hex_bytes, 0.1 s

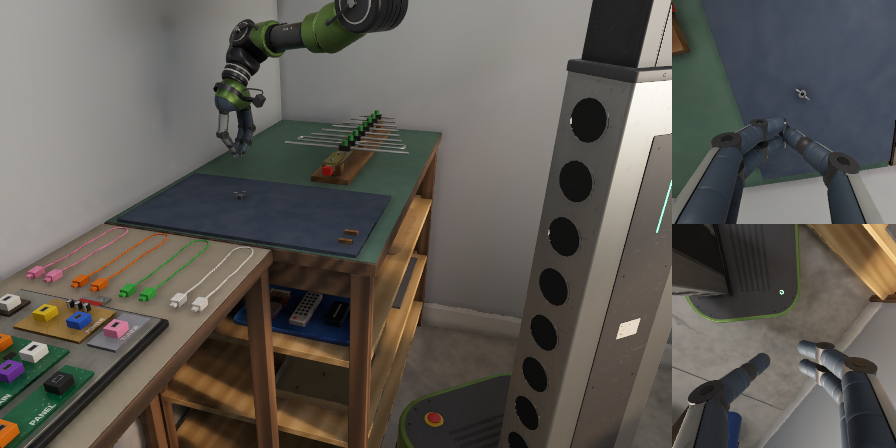R 600 586 1056, -4 99 11, -37 -12 92, 30, tips 0 -24 146, 12 23 147, -12 23 147. L -229 339 1149, -1 100 0, -56 0 -83, 0, tips 0 8 145, 12 -8 147, -12 -6 147. Base. Camera 1260, 0 42 91, 100 0 0

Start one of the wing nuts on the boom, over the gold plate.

800800800800800800C328008008008008008008008008008587A27F781080D6D0FFA800800800800800800800800800800800800
